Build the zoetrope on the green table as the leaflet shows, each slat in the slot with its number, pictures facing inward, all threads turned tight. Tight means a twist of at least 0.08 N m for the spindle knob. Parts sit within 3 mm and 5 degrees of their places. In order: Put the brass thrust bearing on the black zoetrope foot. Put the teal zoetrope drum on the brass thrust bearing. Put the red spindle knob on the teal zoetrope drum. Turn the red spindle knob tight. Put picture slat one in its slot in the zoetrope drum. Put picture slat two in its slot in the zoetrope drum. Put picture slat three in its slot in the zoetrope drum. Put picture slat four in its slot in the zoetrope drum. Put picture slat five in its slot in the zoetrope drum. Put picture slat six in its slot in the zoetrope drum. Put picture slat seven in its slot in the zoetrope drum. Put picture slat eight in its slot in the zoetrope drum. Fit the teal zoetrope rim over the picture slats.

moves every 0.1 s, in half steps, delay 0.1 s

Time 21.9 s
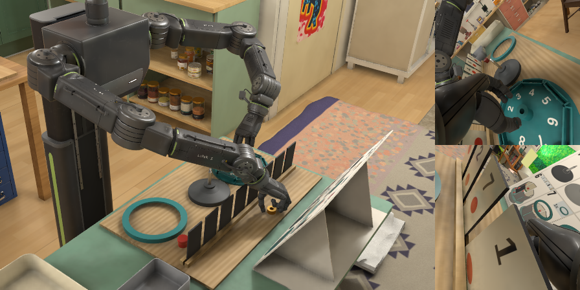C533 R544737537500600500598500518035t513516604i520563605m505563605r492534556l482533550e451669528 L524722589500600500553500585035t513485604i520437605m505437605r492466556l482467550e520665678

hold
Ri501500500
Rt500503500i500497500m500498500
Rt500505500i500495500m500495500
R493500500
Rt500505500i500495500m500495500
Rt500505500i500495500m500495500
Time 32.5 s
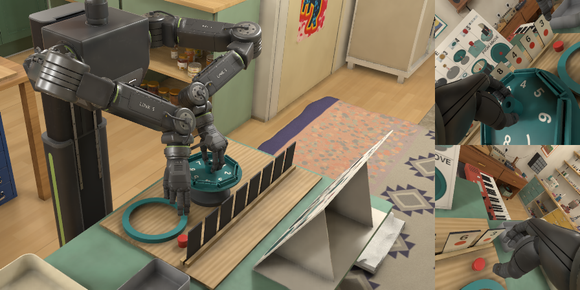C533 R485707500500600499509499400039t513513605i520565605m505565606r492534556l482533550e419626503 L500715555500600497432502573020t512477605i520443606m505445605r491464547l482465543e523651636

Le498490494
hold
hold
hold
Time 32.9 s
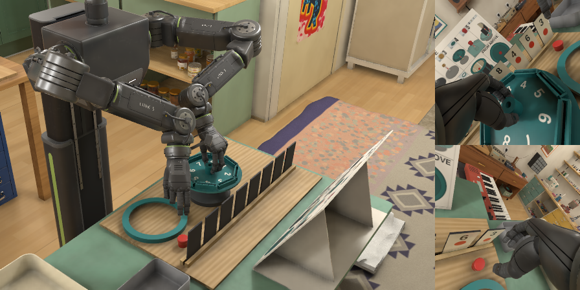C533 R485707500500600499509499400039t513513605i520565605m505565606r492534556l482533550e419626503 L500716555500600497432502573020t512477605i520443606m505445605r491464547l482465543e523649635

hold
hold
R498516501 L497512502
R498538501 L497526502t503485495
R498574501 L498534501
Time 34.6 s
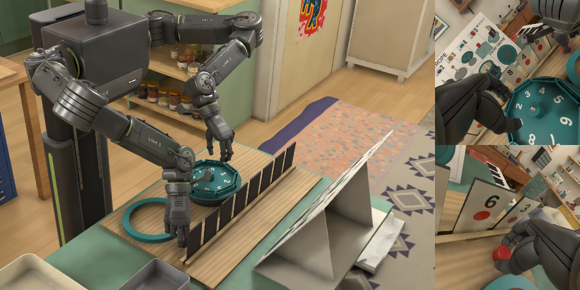C533 R485734500500600500509500400025t513520605i520558605m505557606r492534556l482533550e427642503 L506707559500600497432502574039t512487605i520435606m505435606r491466551l482467547e524645642

Rt500509498i500498499m500495498r500500499 L639454598503504500500r500501503l500500501
Rt501515497i499496499m500493498r500500497l500500498 L642458598r500500502e487490634
Rt501514497l501500498 L641460599502504499500r500500501l501500501e480490617
Rt501512497 L638460596r500499501e476494602
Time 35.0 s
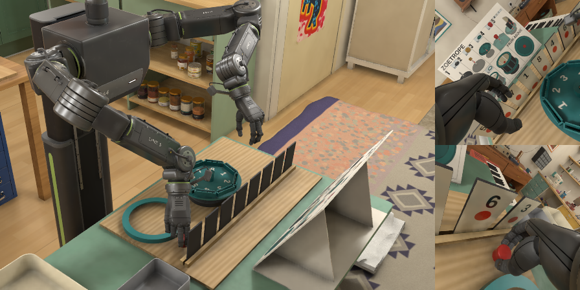C533 R485734500500600500509500400023t513521605i520557605m505557606r492534553l482533548e427642503 L531699576499600499434501575040t512487605i520435606m505435606r491467554l482467549e523641669

Rm500493498r500500498l501501498 L630462592502504499500
Ri500495499r500500498 L607468576l500500501
Rr500500498l500500498 L578476555502502499500
L545486532l500501501
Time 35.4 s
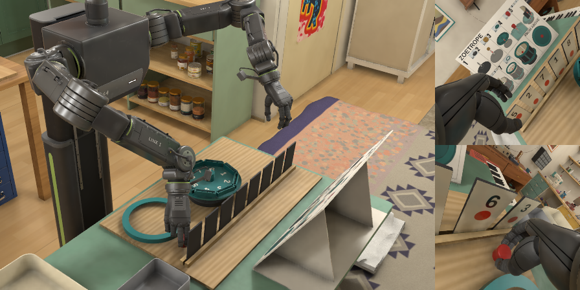C533 R485734500500600500509500400023t513522604i520557605m505557606r492534551l482534546e427642503 L549694588499600499436500577040t513487605i520435606m505435606r491466555l482466550e520641681

Rt500511498r500500498l500500498
hold
hold
Rr500501498l500501498
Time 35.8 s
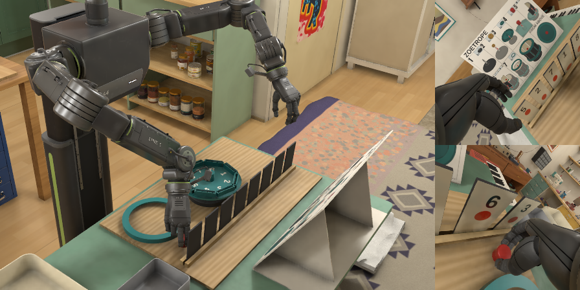C533 R485734500500600500509500400023t513521605i520557605m505557606r492534550l482534544e427642503 L552693590500600500436500577040t513487605i520435606m505435606r491466555l482467550e519641682

hold
R497496500
R497480500
R497458500r500501499e490470500
R497420500e480448499
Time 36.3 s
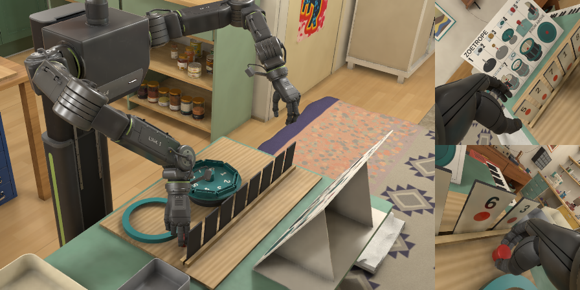C533 R485733500500600500509500400023t513521605i520557605m505557606r492535548l482535543e427642503 L552693590500600500436500577040t513487605i520435606m505435606r491466555l482467550e519641682

R498386501e468428500
R498360501e460420502
R499352506501496502500t501513496i499495498m500492497e456420504
R503376518501474502500t501515496i499494498e452432502
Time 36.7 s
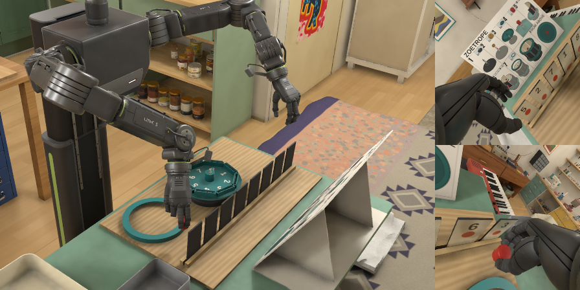C533 R485716500500600500509500400023t513521605i520557605m505557606r492536547l482535543e423632503 L552693590500600500436500577040t513487605i520435606m505435606r491466555l482467550e519641682

R507410534501446502500t501516495i499493498m499491497e454454498
R511450551500418500500e453474492
R514476561500400500500e448510475
R516492567502390499500e443540464
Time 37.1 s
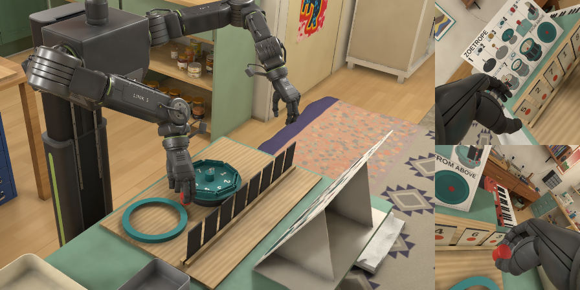C533 R486702505500600500537500407022t513522604i520557605m505557606r492536547l482535543e415623503 L552693590500600500436500577040t513487605i520435606m505435606r491466555l482467550e519641682

R516498572502386499500e449546465
R516502572500384497500e455544471
R516502572500384497500e464542476
R517502573500382497500
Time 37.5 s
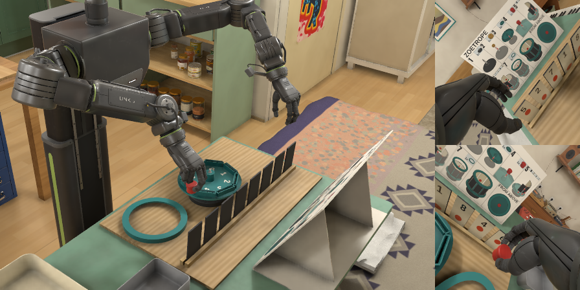C533 R489702516499600500583501445022t513522604i520557605m505557606r492536547l482535543e407628498 L552693590500600500436500577040t513487605i520435606m505435606r491466555l482467550e519641682

R517502573502382499500
R519502572502382499500
R519500572503384498500
R521500571502384496500
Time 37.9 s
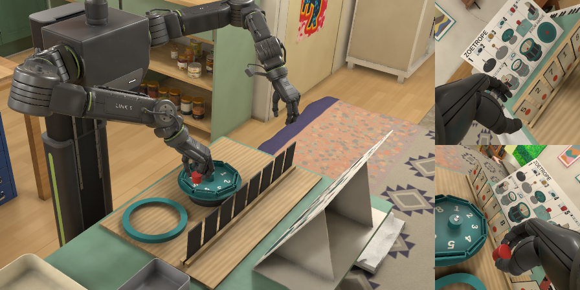C533 R492702528498600499600502505022t513522604i520557605m505557606r492536547l482535543e405632496 L552693590500600500436500577040t513487605i520435606m505435606r491466555l482467550e519641682

R522500573504384495500
R520502574503382498500
R518502575503382498500
R518502575504382499500e585572523
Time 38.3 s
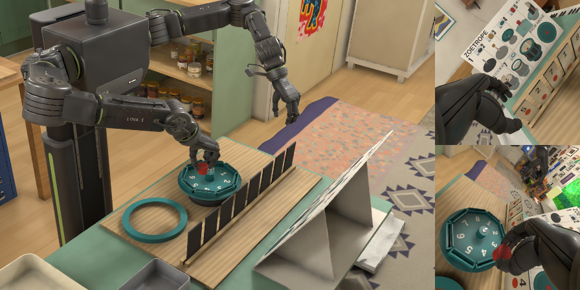C533 R496703540499600498573502569022t513522604i520557605m505557606r492536547l482535543e414641497 L552693590500600500436500577040t513487605i520435606m505435606r491466555l482467550e519641682

R517504573504384499500e594558537
R517508569504386499500e599554548
R513516560504396499500e594538554
R509530547503426498500e577532546
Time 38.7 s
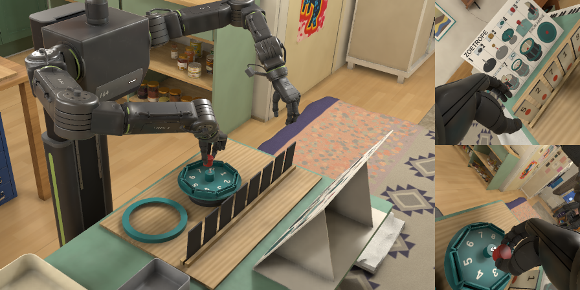C533 R499704551499600500520501598022t513522604i520557605m505557606r492536547l482535543e428649503 L552693590500600500436500577040t513487605i520435606m505435606r491466555l482467550e519641682

R505540531502458499500e550524533
R501534519
hold
Rt500510498i499495499m501493498
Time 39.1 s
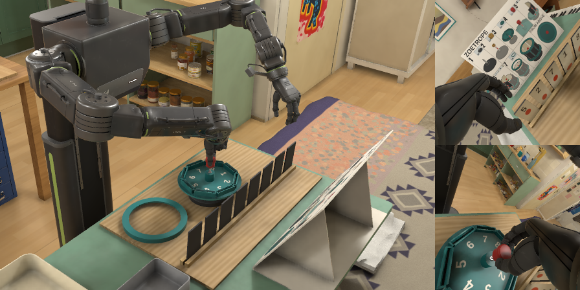C533 R500709555499600500502500600022t513522604i520557605m505557606r492536547l482535543e434652507 L552693590500600500436500577040t513487605i520435606m505435606r491466555l482467550e519641682

hold
hold
Rt501511497
R498502497
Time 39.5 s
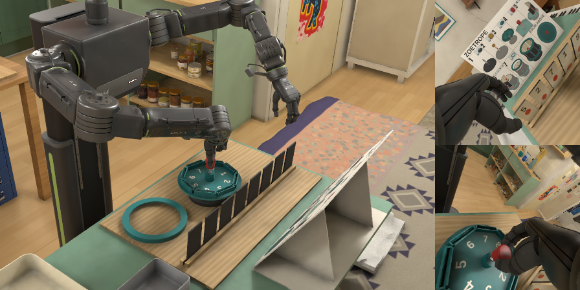C533 R500710555500600500501500600023t513521605i520557605m506557606r492536547l482535543e434652507 L552693590500600500436500577040t513487605i520435606m505435606r491466555l482467550e519641682

R497506495
R497510495
R496512498
R497512500499500498500
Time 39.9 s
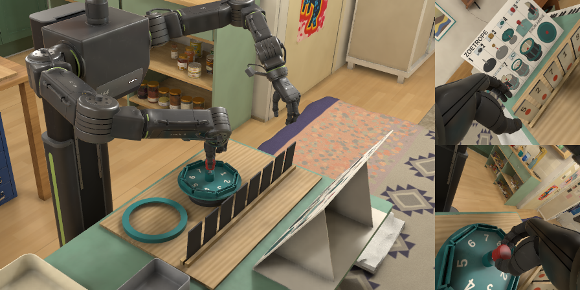C533 R500711554500600500501500600023t513521604i520557605m506557606r492536547l482535543e434653507 L552693590500600500436500577040t513487605i520435606m505435606r491466555l482467550e519641682

R497512500
R497512500
R497512500
R497508500
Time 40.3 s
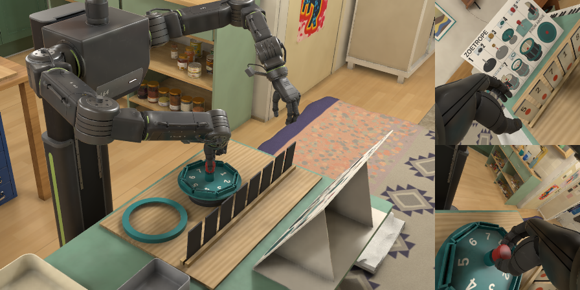C533 R500713554500600500501500600023t513521604i520557605m506557606r492536547l482535543e434654507 L552693590500600500436500577040t513487605i520435606m505435606r491466555l482467550e519641682

hold
Rt501514497i499494498m499492497
Rt501515496i498493498
Rt501516496m499491497
hold
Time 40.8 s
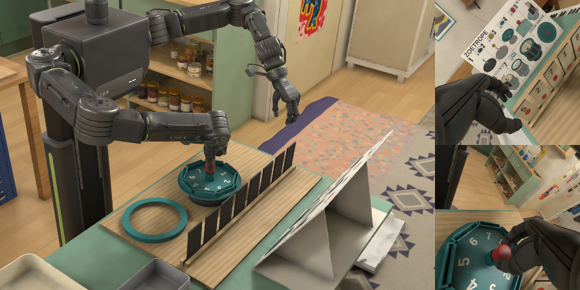C533 R500713554500600500501500600023t514521604i520557605m505557606r492536547l482535543e434654507 L552693590500600500436500577040t513487605i520435606m505435606r491466555l482467550e519641682

R499500498
hold
hold
hold
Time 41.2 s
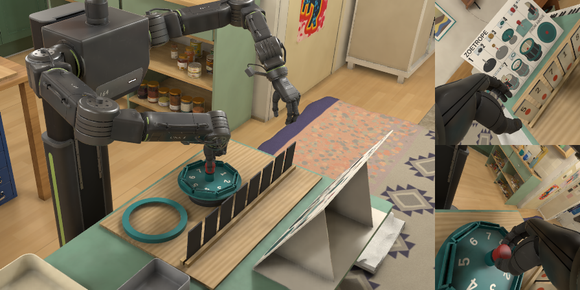C533 R500713554500600500501500600023t514522605i519557605m505556606r492536547l482535543e434654507 L552693590500600500436500577040t513487605i520435606m505435606r491466555l482467550e519641682

hold
hold
R499500498500546500500t499514496m500492497
R499500498500594500500e453466467
R499500498500632500500t499513497
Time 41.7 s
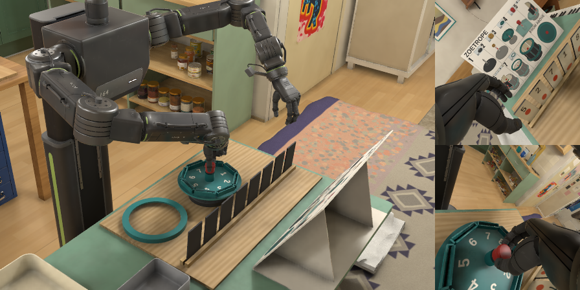C533 R500714554500600499519501598023t514521605i519557605m505556605r492536547l482535543e431653505 L552693590500600500436500577040t513487605i520435606m505435606r491466555l482467550e519641682

R499500498502642499500i500493499m500493498e463382489
R497500500503626498500
R497498500505602497500t498513497i499494499
R494500499503580498500e522388553
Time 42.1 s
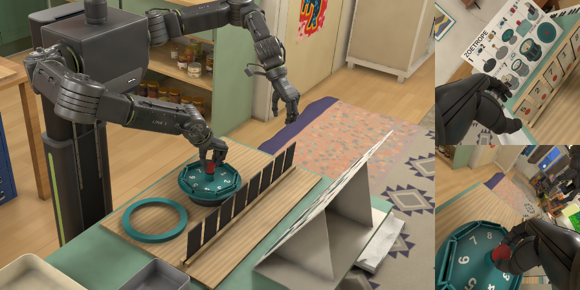C533 R500714554500600498578501563023t514520605i520556605m505556605r492536547l482535543e428633506 L552693590500600500436500577040t513487605i520435606m505435606r491466555l482467550e519641681

R494500499504570499500
R494502499503576500500
R496500498502602499500
R498500497499628498500e521566492
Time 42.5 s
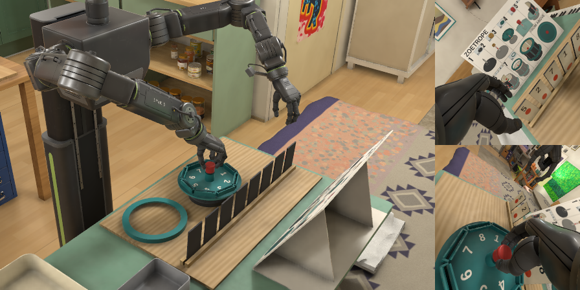C533 R500714555498600500594502533023t511521605i519556605m505557606r492536547l482535543e429627508 L552693590500600500436500577040t513487605i520435606m505435606r491466555l482467550e519641681

R499498496498646497500t502513497
R499498498498654497500e578520555
R499500498498656497500e596476594
R499500498498656497500e602442628
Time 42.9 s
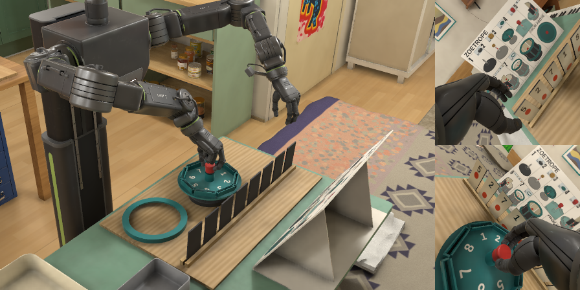C533 R500714555499600502586502450023t513521605i520557605m505557606r492536547l482535543e438635512 L552693590500600500436500577040t513487605i520435606m505435606r491466555l482467550e519641682

R499500498496656498500e596430650
R498498497494656499500e582454641
R496498498496658501500e569472637
R497498500497640500500t501508498i500497499m500496499e552482620
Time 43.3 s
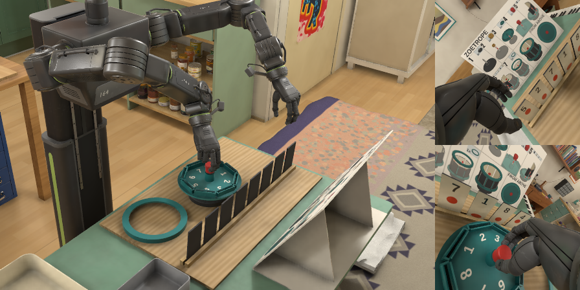C533 R500714554500600501520501402023t512520605i519556605m505556605r492536547l482535543e451626534 L552693591500600500436500577040t513487605i520435606m505435606r491466555l482467550e519641681

R496500501497598500500t500502500i500499500m500499500
Rt501500500i500501500m500501500
Rt501499500i500502500m500502500
R496500501500488500500t501498500i500503500m500502500
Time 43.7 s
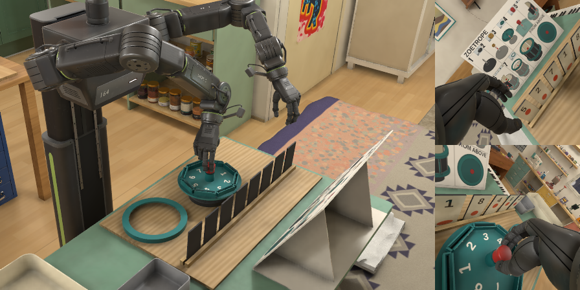C533 R500714554500600500479500402025t511519605i520557605m505557606r492536547l482535543e455625543 L552693590500600500436500577040t513487605i520435606m505435606r491466555l482467550e519641681

R497500500500442500500t501498500i500503500m500503500e486506459
R497500500500396500500t501496500i500506500m500505500r500500501l500500501e469506424
R497498500500364500500i500504500r500499503l500499502
R496498501502350499500t500498499r500497504l500498505e441498399
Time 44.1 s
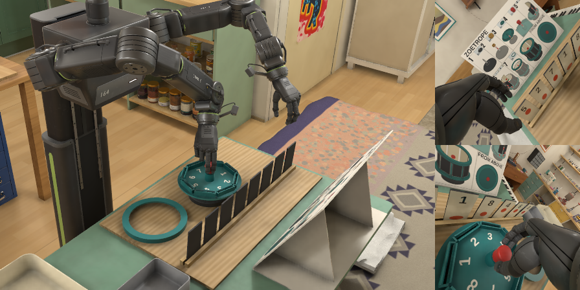C533 R500714554500600500511500401033t512516605i520562605m505561606r492536548l482535543e453625539 L552693590500600500436500577040t513487605i520435606m505435606r491466555l482467550e519641681

R495498503502346499500r500499505e428522380
R495498503502346499500l500500503e413544366
R497498502500346497500t500501500r500500503l500500501
R496498498500346497500l501500501
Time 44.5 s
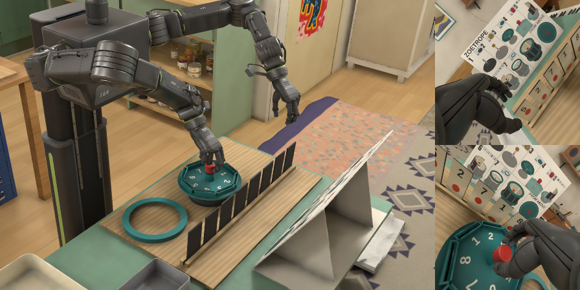C533 R500714555499600501580502440036t512515604i520563605m505563606r492534553l482533548e443626522 L552693590500600500436500577040t513487605i520435606m505435606r491466555l482467550e519641682

R494498499500348497500r500500502l501499502e421506429
R493498500500356497500l500500501e442498455
R496498501502382496500l500500501
R499496498504410495500l500500501e496460515
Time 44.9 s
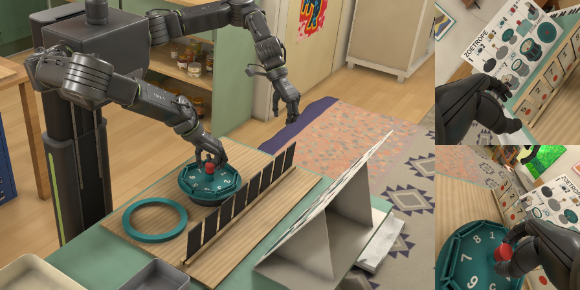C533 R499714555498600499597502524035t512516604i520563605m505563606r492534555l482533549e430628509 L552693590500600500436500577040t513487605i520435606m505435606r491466555l482467550e519641682

R502494496502430496500e505468518
R505494497502440496500
R504496499500440497500
R500498500502420499500e468652434
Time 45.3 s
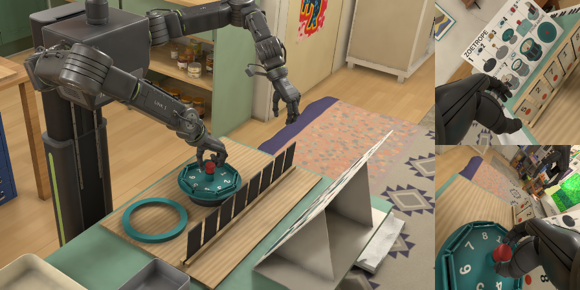C533 R500714555500600499582501557035t512516604i520563605m505563606r492534555l482532550e429628508 L552693591500600500436500577040t513487605i520435606m505435606r491466555l482467550e519641682

R496498498502394499500m500498499
R492498496503370500500t500504500i500496500m500494499
R493498497504356499500e545608522
R495498503506380498500t500504500i500496500m500495500
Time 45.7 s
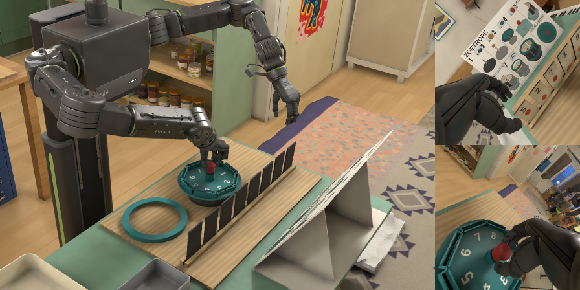C533 R500714554499600498535502594029t513518604i520561605m505559605r492534555l482532550e429651503 L552693590500600500436500577040t513487605i520435606m505435606r491466555l482467550e519641682

R496498505504422499500t500504500i500501500m500501500
Rt500504500i500501500
Rt500501500i500499500m500499500
Rt500505499i500496499m500496499l500500499
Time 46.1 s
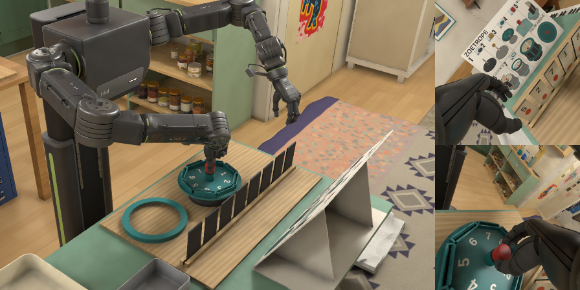C533 R500714554500600500502500600027t513520605i520561605m505560605r492534555l482532550e434655507 L552693590500600500436500577040t513487605i520435606m505435606r491466555l482467550e519641682

Rt501509498i500494499m500494499r500500497l500500498
R498498501500502500500l501500498
R497498500499534498500t501509498l501500498
R497500500499580498500t501510498i499496500m500495499r500500498l501501498e457470469 Le500500497
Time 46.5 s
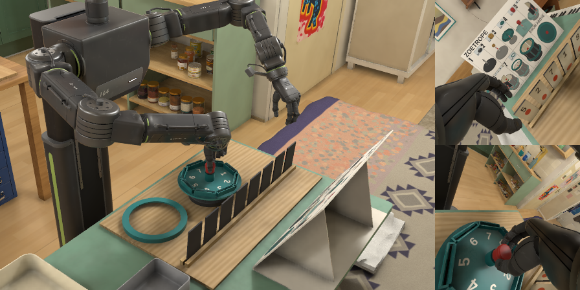C533 R500714554500600500502500600024t513521604i520558605m505557605r492534553l482532548e434655507 L552693590500600500436500577040t513487605i520435606m505435606r491466555l482467550e519641682

R497500500497618500500t500509498r500500498
R497500500499636498500r500500498l500500498e456400479
R498498501502630496500t500510497i499495499m500494498r500500498l500500498e486366512
R497498500504610495500t500511497r499500498
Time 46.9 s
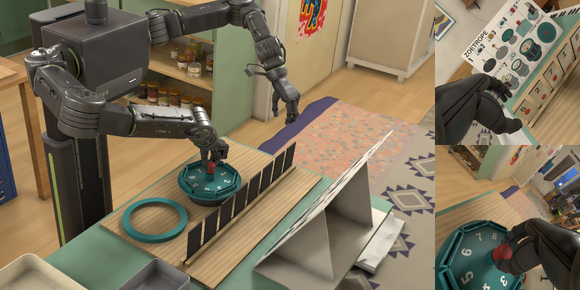C533 R500714554499600497565503576024t513521604i520558605m506557605r492534550l483533546e427642503 L552693590500600500436500577040t513487605i520435606m505435606r491466555l482467550e519641682

R496498501505588497500r499500498l500500498e515384543
R494498502504576499500t500512497r500501498l500501498e505454518
R496500501503578500500
R497500500502602499500
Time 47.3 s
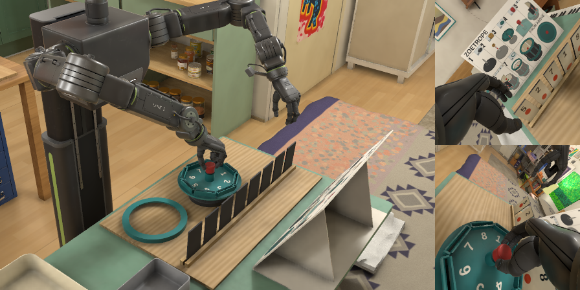C533 R500714555499600499592501540023t512521604i520557605m506557605r492535548l482534543e428630507 L552693590500600500436500577040t513487605i520435606m505435606r491466555l482467550e519641681

R499498498500628497500e521560495
R499498498499646496500m499493498r499501499l500501500e549546522
R500498500499654496500e579514557
R498498501498656497500e598470595
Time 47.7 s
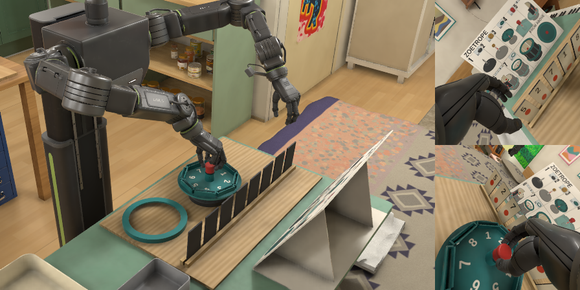C533 R500714554499600501596501470023t513522604i520558605m505557605r491536547l482535543e433637508 L552693590500600500436500577040t513487605i520435606m505435606r491466555l482467550e519641682

R498498501499656498500e605438629
R497498500497656500500e600426652
R499496498497656500500e582444645
R496496498496658501500e570464641
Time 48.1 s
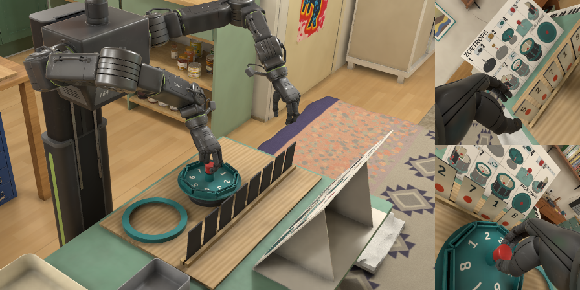C533 R500714555500600502552501414023t512521604i520557605m505557605r491536547l482535543e445630522 L552693590500600500436500577040t513487605i520435606m505435606r491466555l482467550e519641681

R497496500496644501500t501508498i500497499m500497499e554480626
R497498502498602501500t501502500i500499500m500499500
Rt500501500i500502500m500501500e521496554
R497498502500524500500t501499500i500503500m500502500
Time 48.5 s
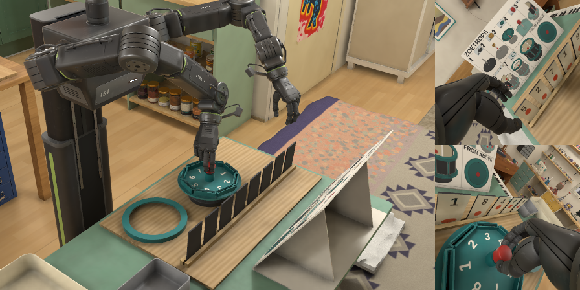C533 R500714554501600500481500402025t511519604i520557605m505557605r491536547l482535543e455625543 L552693590500600500436500577040t513487605i520435606m505435606r491466555l482467550e519641681

R497498502500494500500t501499500i500503500m500503500e501498504
R496498501498446501500t501498500i500503500m500503500e488508462
R496500501500400503500t501497500i500503500m500503500e470514419
R496500501500368500500i500503500m500503500r500500501l500500501
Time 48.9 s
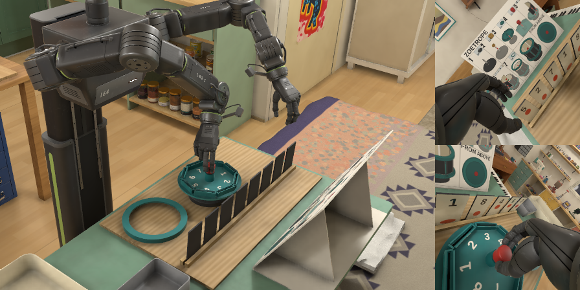C533 R500714554500600499492499400030t512518604i520560605m505560605r491536547l482535543e455624543 L552693590500600500436500577040t513487605i520435606m505435606r491466555l482467550e519641681

R496498501502352499500r500499503l501498503
R495498503502346499500r501497504l501498504e431512387
R495498503500344500500r500499505l500499502e417542368
R495498503500346500500l500500501
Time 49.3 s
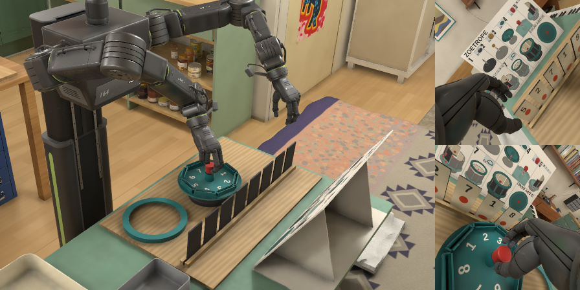C533 R500714554500600500564500424034t512516604i520563605m505563605r492534551l482533546e447624529 L552693590500600500436500577040t513487605i520435606m505435606r491466555l482467550e519641681

R496498498499346498500r500501503l500500501
R494498499502346499500r500500502e417510424
R493500500502354499500r500500502l500500501e439502452
R496498501503380498500l500500501
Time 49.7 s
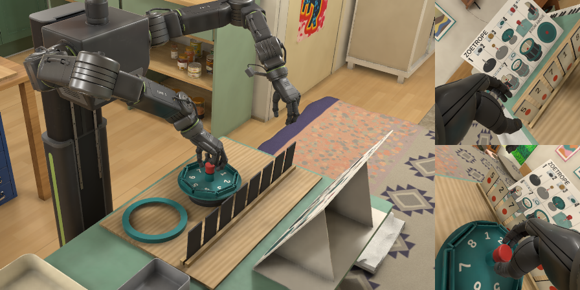C533 R499714555498600499600502506034t512515604i520563605m505563605r492534554l482533547e431629510 L552693590500600500436500577040t513487605i520435606m505435606r491466555l482467550e519641682

R499496498503410498500r500500501l500500501e495460513
R502494496502434496500l500500501e510458528
R503494498502446496500l500500501
R504494499502450496500l500500501
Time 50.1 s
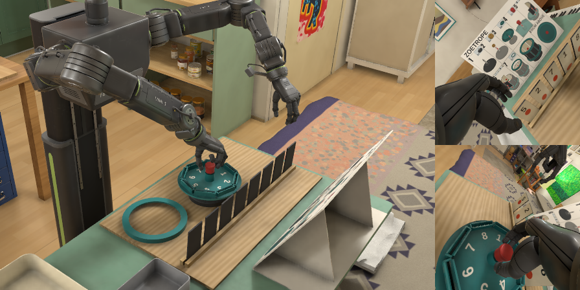C533 R500714555499600499587501549034t512515604i520563605m505563605r492534555l482533549e431624511 L552693590500600500436500577040t513487605i520435606m505435606r491466555l482467550e519641682

R501498502500438497500e471618437
R497500500500414500500l501500501
R494500495500386500500t500503500i500497500m501497500
R494498495503364500500t500505500i500496500m501495500
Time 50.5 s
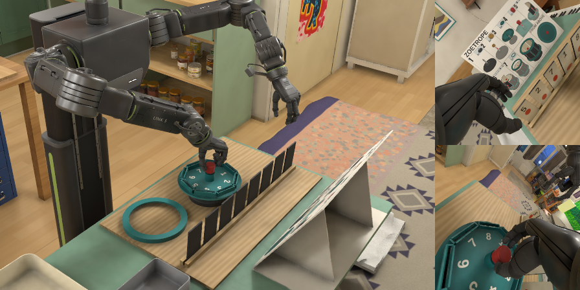C533 R500714555500600498568502574035t512515604i520563605m505563605r492534555l482533550e428636505 L552693590500600500436500577040t513487605i520435606m505435606r491466555l482467550e519641682

R494496499504362499500i500496500
R496496505506396498500t500504500i500501500m500495500
R496496505504440499500t500504500m499500500
Rt500499500i501500500m500499500
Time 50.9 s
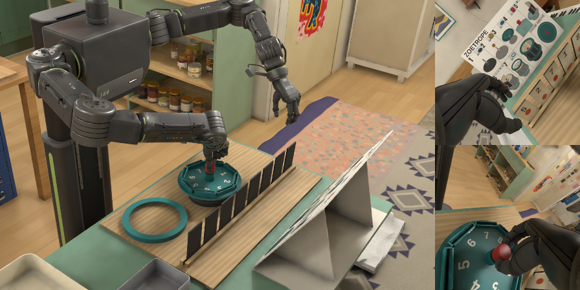C533 R500714554500600500508500600027t512520604i520560605m506558605r492534555l482533550e432654505 L552693590500600500436500577040t513487605i520435606m505435606r491466555l482467550e519641682

Rt500505499i500497500m500499499
Rt501509498i500494499m500495498r500500498l500500498
Rt501512497i499494499m500494498
R498500501500510500500r500500497
